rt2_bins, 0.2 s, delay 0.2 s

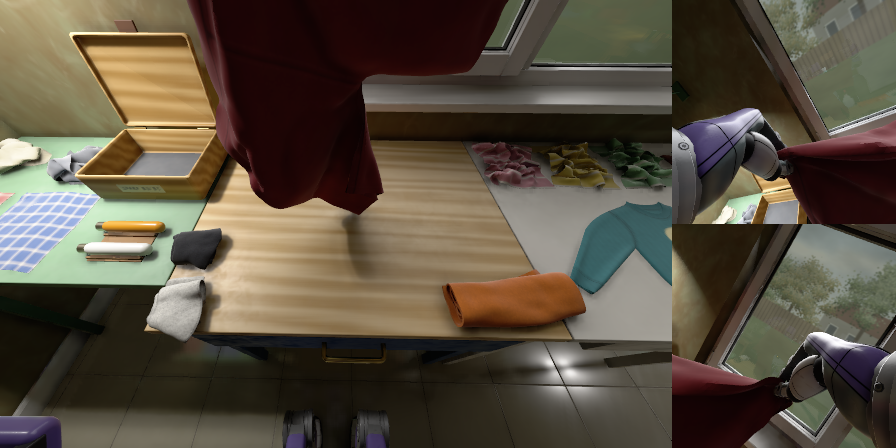R 627 -262 1392, 50 23 -83, 82 20 54, 0, tips 16 39 125, 19 53 126, 4 49 126, -12 47 122. L 513 133 1386, 45 3 -89, -86 -27 -44, 0, tips 14 -37 125, 20 -51 126, 4 -48 126, -13 -47 121. Base. Head 0 53. Camera 165 0 1293, 61 0 -80, 0 -100 0

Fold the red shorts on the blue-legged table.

0 128 128 128 128 128 128 255 128 128 128 128 128 128 128 128 128 128 128 128 128 128 128 128 128 128 255 128 128 128 128 128 128 128 128 128 128 128 128 128 128 128 128 128
